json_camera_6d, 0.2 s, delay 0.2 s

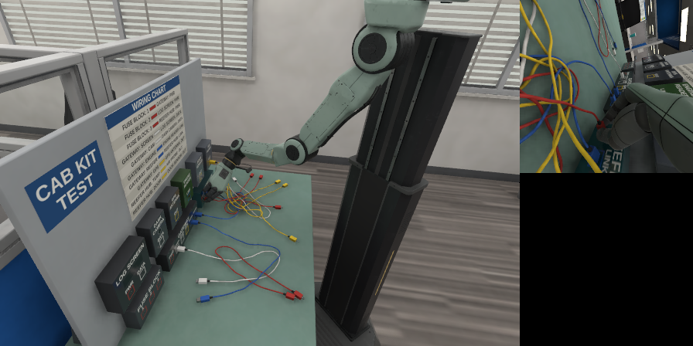R -229 109 1249, -62 63 47, -12 52 -85, 1, tips 21 42 149, 21 70 151, 8 54 75, -13 52 67. Base. Camera 816, 4 -85 -53
{"arm": {"position": [-0.229, 0.109, 1.249], "rotation": [0.776, 0.579, 0.251, -0.116, 0.522, -0.845], "gripper": 0.001, "thumb": [0.021, 0.042, 0.149], "index": [0.021, 0.070, 0.151], "middle": [0.008, 0.054, 0.075], "ring": [-0.013, 0.052, 0.067]}, "base": [0.000, 0.000, 0.000]}

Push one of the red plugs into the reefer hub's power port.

{"arm": {"position": [-0.231, 0.109, 1.250], "rotation": [0.776, 0.578, 0.254, -0.112, 0.523, -0.845], "gripper": 0.001, "thumb": [0.025, 0.081, 0.131], "index": [0.030, 0.031, 0.131], "middle": [0.008, 0.054, 0.075], "ring": [-0.014, 0.052, 0.067]}, "base": [0.000, 0.000, 0.000]}
